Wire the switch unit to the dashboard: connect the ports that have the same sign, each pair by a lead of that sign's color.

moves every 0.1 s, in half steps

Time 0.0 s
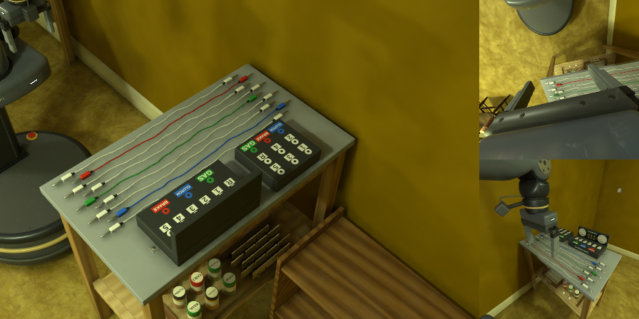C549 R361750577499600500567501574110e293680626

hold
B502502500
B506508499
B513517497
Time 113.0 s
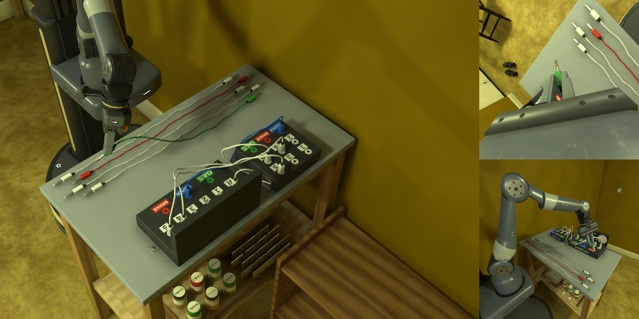C549 R418784509480593469479527594013e401705603

R584476514505526455500
R591484513505528455500
R594492513505528455500
R600494514505528452500
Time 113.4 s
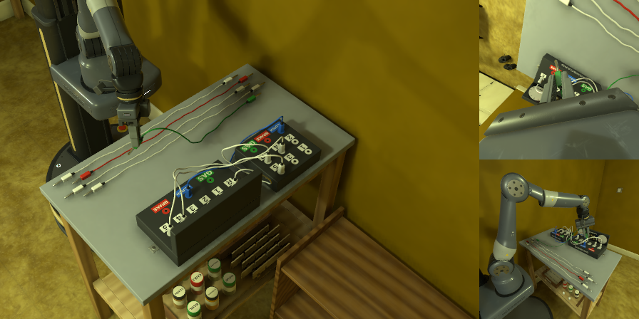C549 R438781511507596474508526596013e402705603

R599494515505528452500
R599494515505528452500
R599494515505528452500
R597494514506528454500
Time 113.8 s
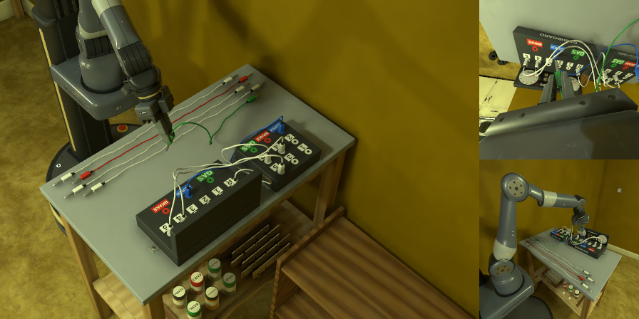C549 R457780514531591473533517593013e404704604

R594496513504526458500
R580510510503518468500
R566528510501512477500
R544554506502508487500
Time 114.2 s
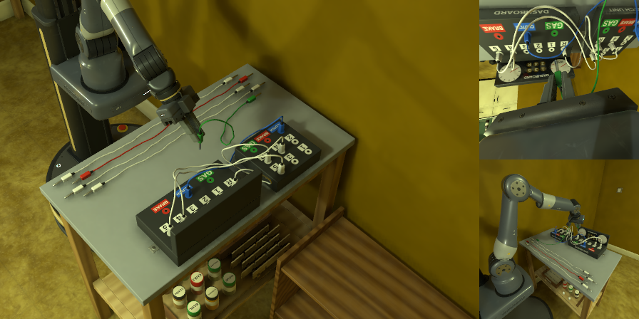C549 R478782517551580468551501586013e407705604

R525576504
R510590502
R501590501499500499500
R497576500
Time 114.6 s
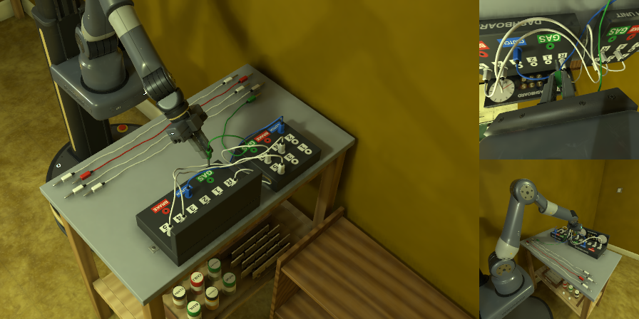C549 R481800517552579468552500585013e412709597

R497556497
R500534492
R503514486
R502502490
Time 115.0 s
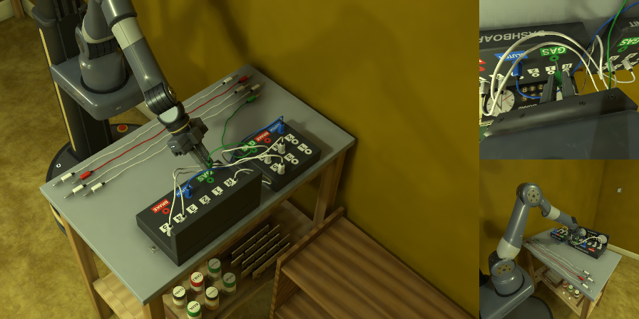C549 R482808515553579468553500585013e415712593

hold
hold
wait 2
R501502499
R503506497
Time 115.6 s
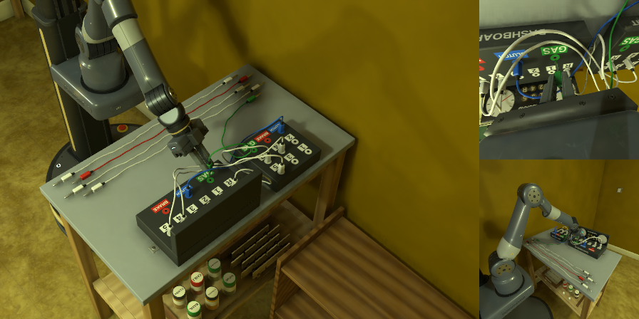C549 R482809515552579468553500585013e415713592

R501508499
R500510500
R499514501
R497514500
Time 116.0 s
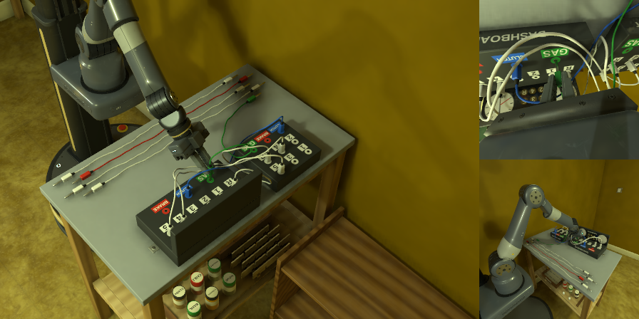C549 R483811514552579468553500585013e416714591

R499508501
hold
hold
hold
R497508500
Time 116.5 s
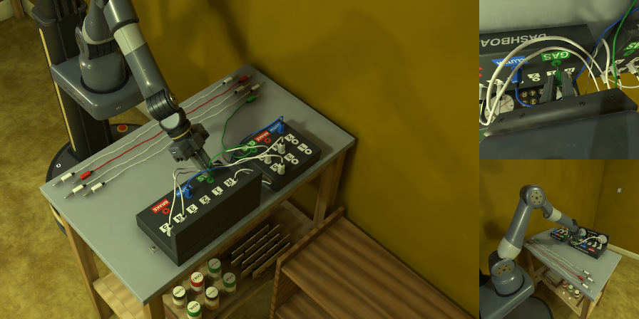C549 R482813514552579468553500585013e416714590

R497518500
R500522500
R500524500
R500526500
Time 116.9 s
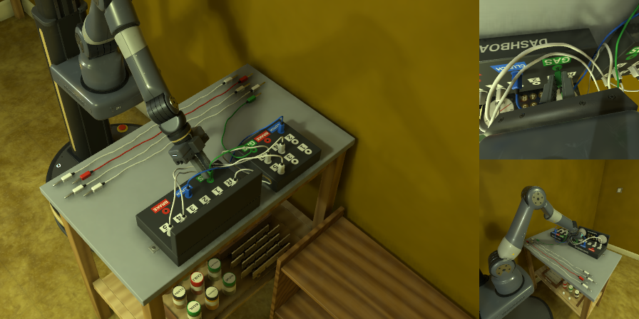C549 R482816514553579468552500585013e417716589

R500532500
R500532500
R500532500
R500534500
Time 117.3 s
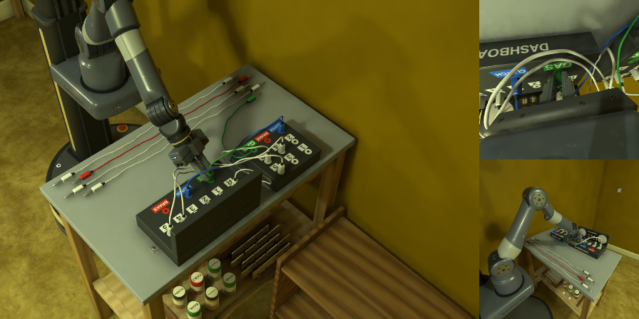C549 R482818514554578467552500585013e418717587

R500530500
R500516500
R499502501
R499496501
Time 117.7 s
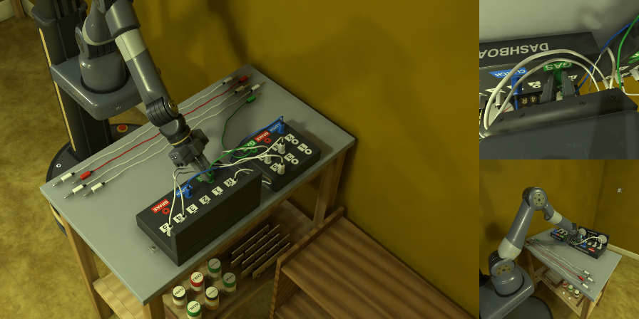C549 R482818514553578467553500585013e418716588

R499494501
hold
hold
hold
R499498501500500500500
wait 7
R499498501500500500510
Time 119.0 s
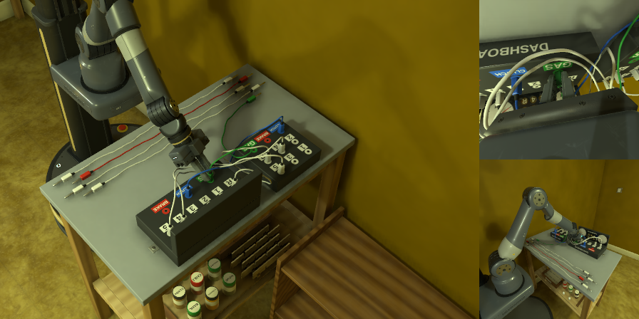C549 R483818514553578467553500585013e418716588

hold
hold
hold
R494494503
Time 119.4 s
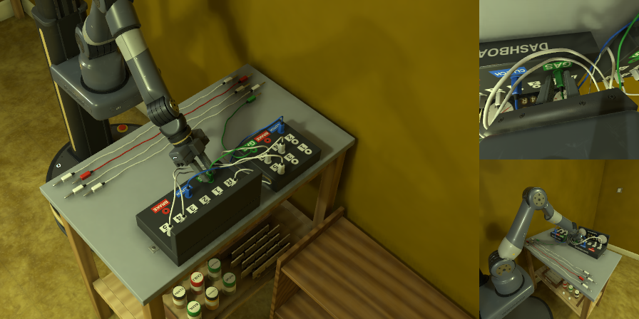C549 R483818514553578467553500585023e418716588

R483472511501500501500
R471450522501500501504
R466442534503502500500
R469444543506506500500
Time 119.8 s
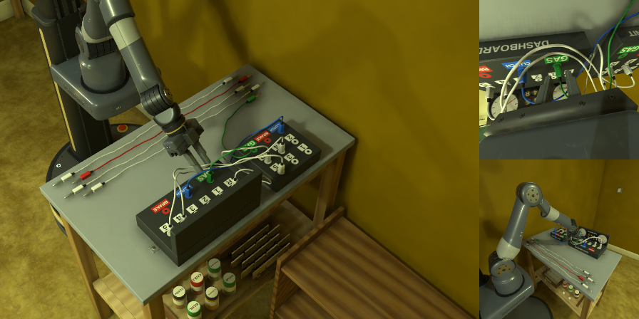C549 R478810518552579468553499585027e413711595

R477452549513510502500
R490462553521516502500
R502472558530522503500
R509478565537528504500
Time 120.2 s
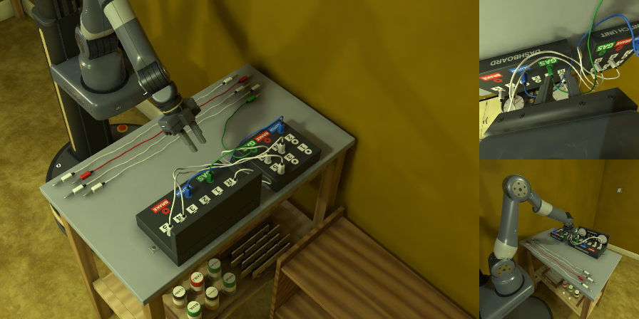C549 R475801530548584474563489577027e408705605

R517488569541532506500
R526494569542532504500
R530498570544532503500
R531500572547534503500
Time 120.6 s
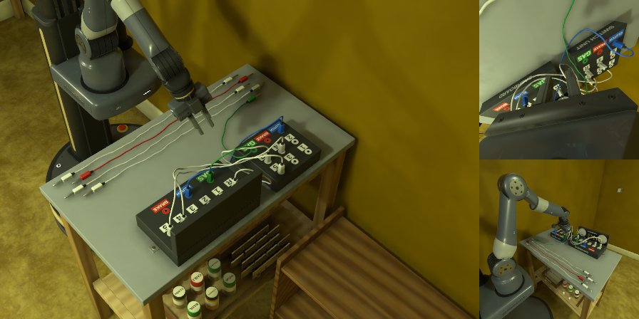C549 R480799545540591491579471553027e410704608

R531502569545534505500
R530502570544534503500
R531500572544536503500
R530500570545534505500
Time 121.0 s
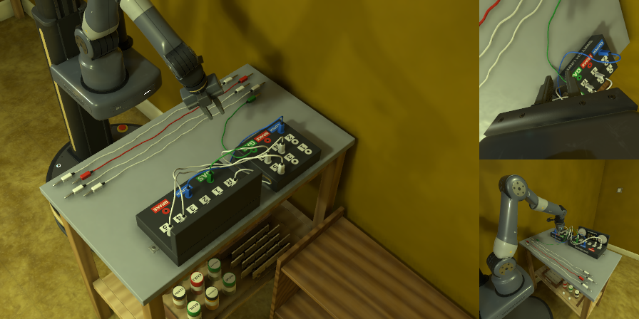C549 R487800560537592510590461519027e414705608

R531500572545534505500
R530500570544534503500
R530500570544534503500
R530502570545534505500
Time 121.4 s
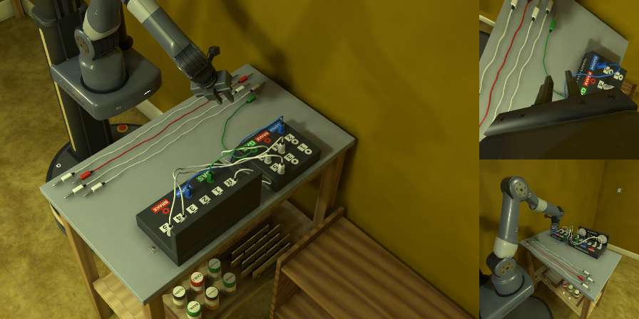C549 R494800575540587530592464482027e417707608

R530504570545534505500
R530506568542534504500
R530514565541532503500
R527524562541532503500
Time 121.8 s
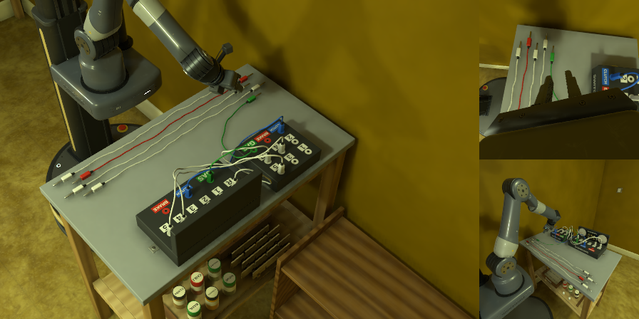C549 R501802590547576546584478450027e421708608

R525536553541532503500
R524548546538530503500
R520560536530522503500
R513562526518514502500
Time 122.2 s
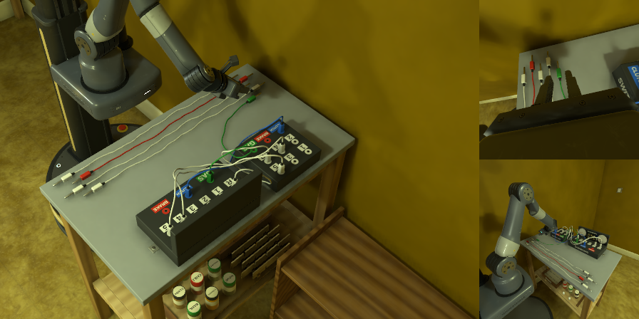C549 R506811600555564553572495431027e429713604

R508548514508508500500
R504532507
R501516501
hold
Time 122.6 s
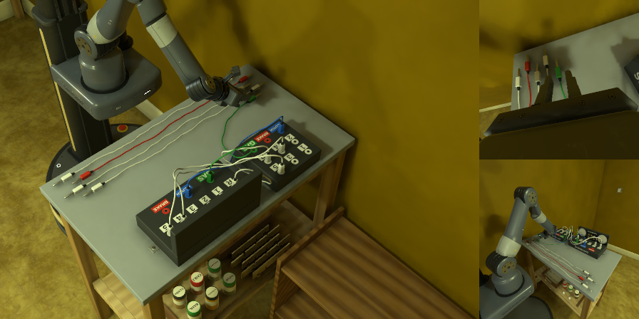C549 R508820603557562554569500427027e434717602

hold
hold
hold
R505512514
R513526526
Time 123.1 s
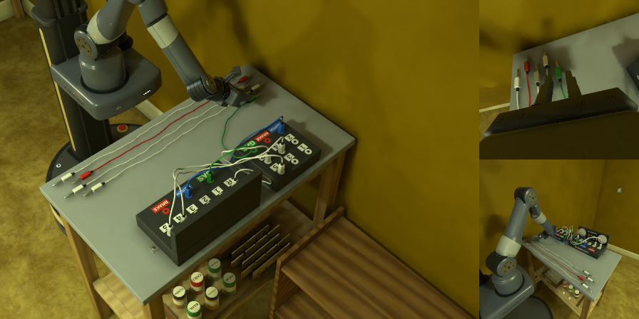C549 R509822605557562554569500428027e434717602

R517532530
R516530523500502500500
R512530519
R509526513
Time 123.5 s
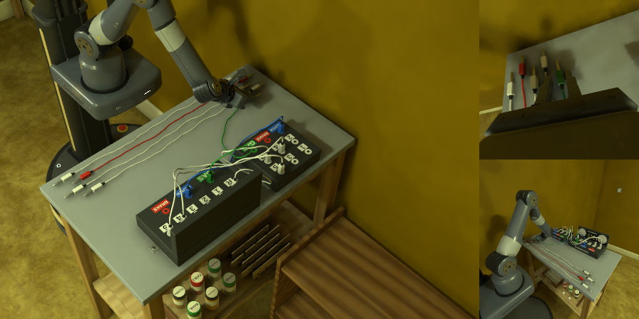C549 R513829609557562554568500427027e440721602

R507520507
R504514504
hold
hold
R500500503500500500473
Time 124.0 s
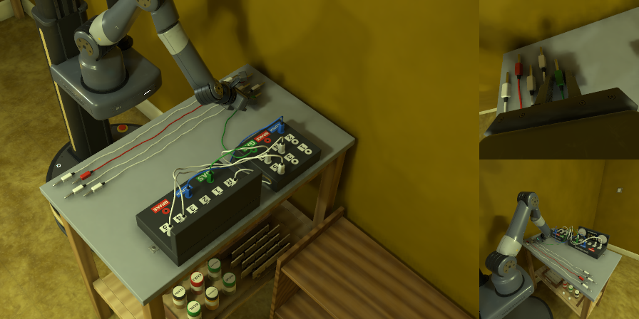C549 R514832610557562554568500427027e443723602

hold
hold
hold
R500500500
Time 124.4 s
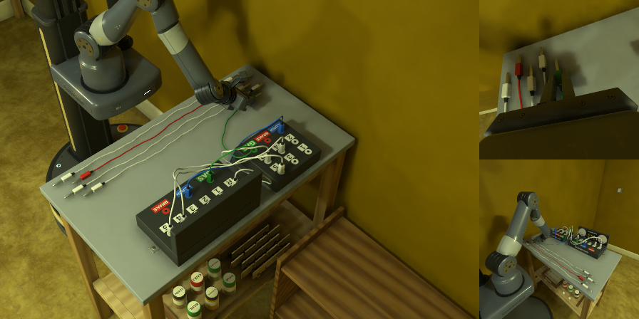C549 R514832610557562554568500427013e443723602

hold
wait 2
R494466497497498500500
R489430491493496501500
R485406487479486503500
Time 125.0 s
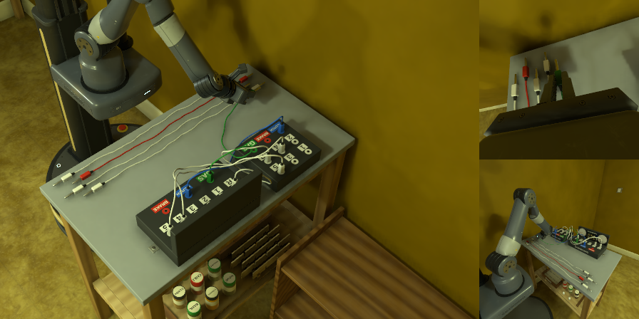C549 R513822609555564553570498429013e438719604

R485402484463476504500
R488410478456472505500
R490420471454472507500
R490434463456474508500
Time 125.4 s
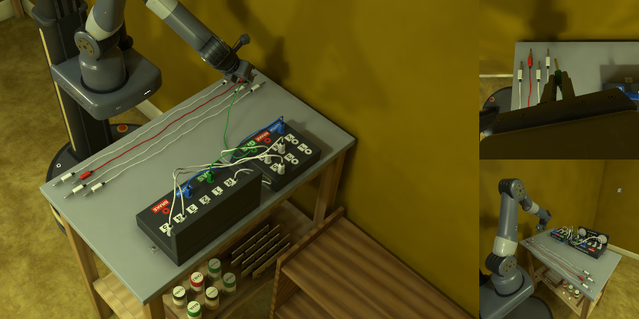C549 R511804604543582539583481448013e425708614

R493444457457474507500
R496452449457474507500
R498458439456474508500
R500468432456474508500
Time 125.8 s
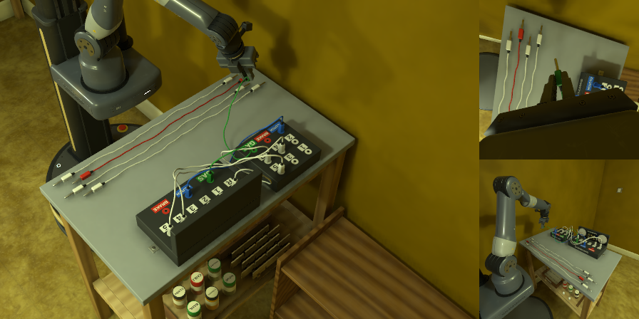C549 R510794592532593517593473473013e422706617

R501474425454472507500
R503484421453472508500
R503492418450470508500
R506498415450470508500
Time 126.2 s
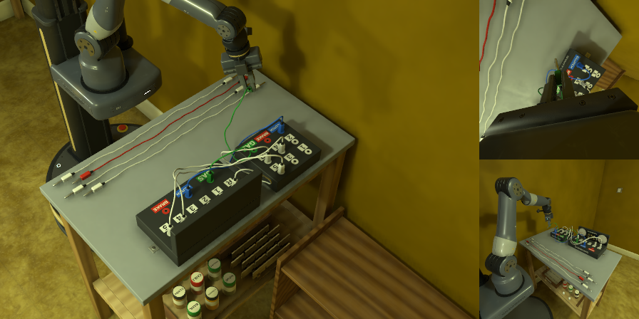C549 R511791574525596490597475504013e424707617

R506500412449470507500
R505502414449470507500
R505502417452470507500
R504508422454472507500
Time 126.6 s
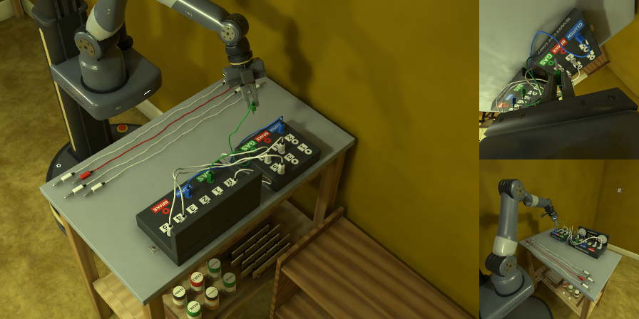C549 R513791556526589462593487533013e427709615

R504518428459476506500
R502532443469482504500
R500544456476486503500
R500552473486492502500
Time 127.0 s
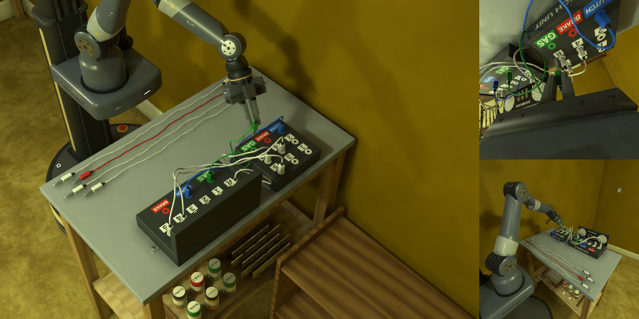C549 R514799544529580447588499547013e431711612

R499552487494496500500
R497542494
R496528498
R499516501
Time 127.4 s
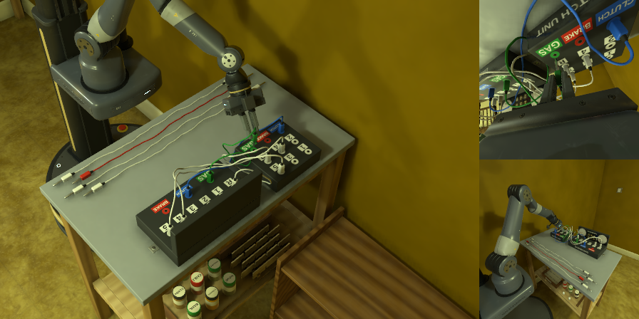C549 R514808543529579446588500548013e434714609

R499504501
hold
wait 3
R497502500
R497508500
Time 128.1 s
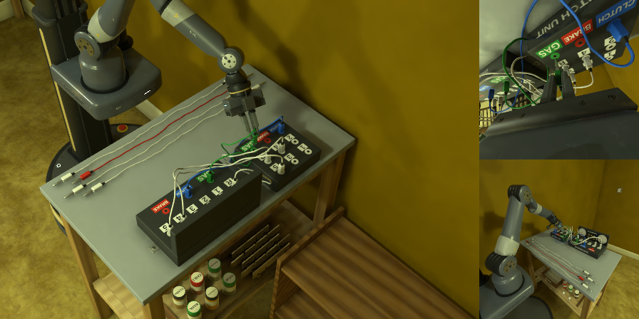C549 R514808543529579446588500548013e435715609

R497510500
R500510500
R500512500
R497514500
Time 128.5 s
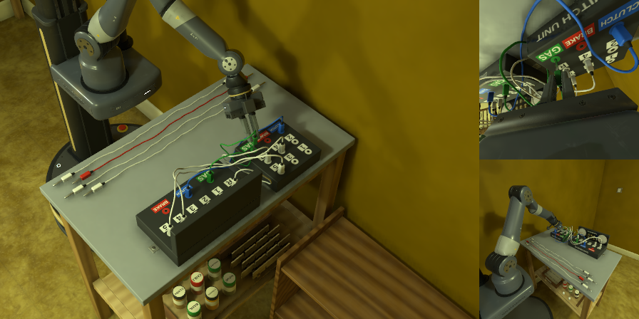C549 R514810543529579446588500547013e436715609

R496512501
hold
hold
hold
R497508503
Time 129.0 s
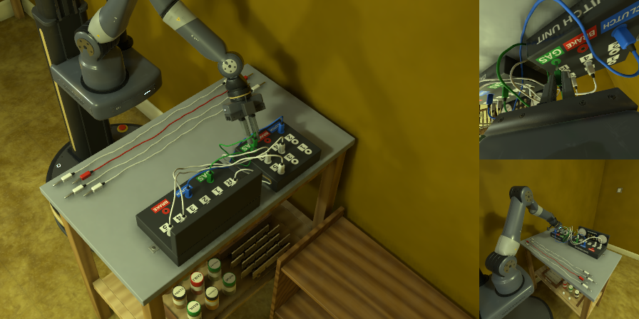C549 R514812543530579446588499548013e437716608

R497518503
R497526503
R496534501
R497540500
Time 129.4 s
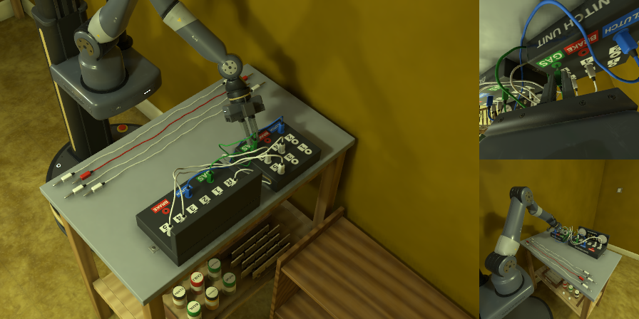C549 R514815543530578445588500548013e438717608

R497536500
R497542497
R497536497
R497534497
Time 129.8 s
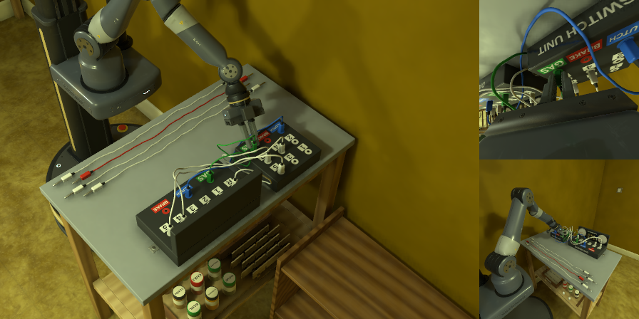C549 R514818544530578445588500548013e439718607

R497532497
R497518497
R497502497
R497498497
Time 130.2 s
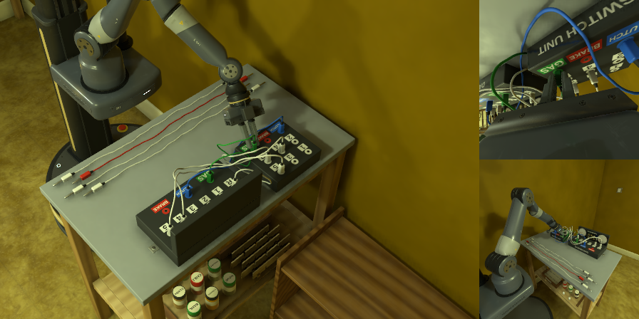C549 R514818544530578445588500548013e439718607

R497494497
hold
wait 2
R497498500500500500500
hold
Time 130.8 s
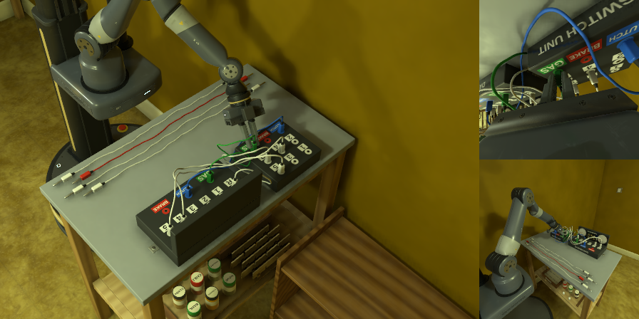C549 R514818544529579446588500548013e439718607

hold
hold
R497498500500500500510
hold
hold
